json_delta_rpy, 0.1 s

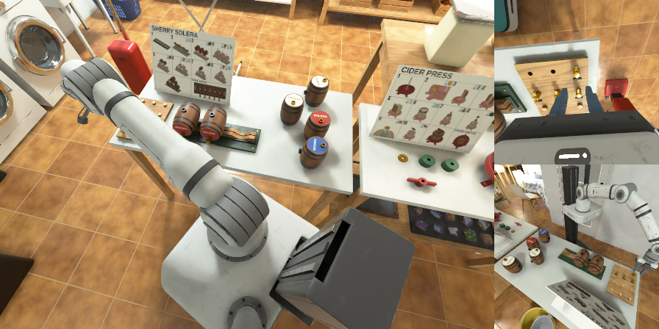R 789 -102 94, 8 -20 -98, 93 37 0, 34. Base. Head -55 61. Camera -38 96 833, 28 -40 -87, -82 -57 0

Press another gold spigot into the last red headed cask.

{"arm": {"position": {"x": -0.5, "y": 0.9, "z": -5.1}}}
